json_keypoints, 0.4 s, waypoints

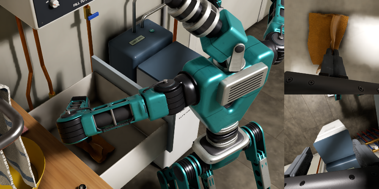R 380 -195 1018, 0 0 -100, 0 100 0, 94. L 351 389 713, 2 -6 -100, -24 97 -6, 4. Camera -669 788 2041, 59 -38 -71, -54 -84 0
{"right": {"points": [379.8, -195.0, 1138.2, 379.9, -252.0, 1018.2, 379.9, -138.0, 1018.3]}, "left": {"points": [349.3, 396.4, 832.8, 348.3, 400.5, 712.3, 353.9, 377.7, 713.8]}}

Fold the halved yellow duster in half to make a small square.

{"right": {"points": [380.1, -194.8, 1138.1, 380.1, -251.8, 1018.1, 380.1, -137.8, 1018.1]}, "left": {"points": [340.6, 433.8, 795.5, 340.9, 435.9, 674.8, 347.0, 411.3, 677.1]}}
